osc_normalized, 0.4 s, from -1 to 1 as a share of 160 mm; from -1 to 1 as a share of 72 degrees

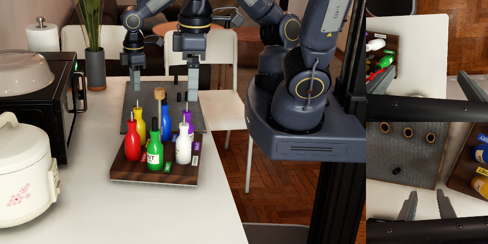R 544 -112 906, 0 1 -100, -38 93 1, 34. L 349 383 1110, 0 0 -100, 0 100 0, 110. Base. Camera 348 1308 1474, 2 -90 -44, -100 -3 2

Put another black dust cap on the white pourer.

[0.073, -0.442, -0.342, 0.000, -0.003, -0.031, 0.39, 0.000, -0.005, 0.002, 0.000, 0.000, 0.000, -1.00, 0.000, 0.000, 0.000]
